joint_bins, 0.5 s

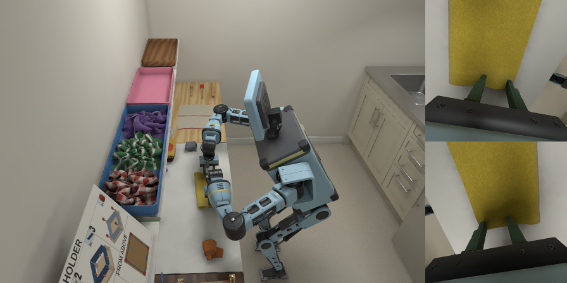R joints 117 35 -93 114 83 -86 -14, 453 -125 25, -1 0 -100, 100 5 -1, 43. L joints 108 33 -84 117 78 -93 -3, 432 108 19, 0 -1 -100, -100 -7 0, 43. Torso joints 316. Base. Camera 518 1239 1348, -5 -78 -62, -100 5 2

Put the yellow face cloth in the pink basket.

126 128 127 127 126 129 128 99 128 128 128 128 128 128 128 99 128 128 128 128
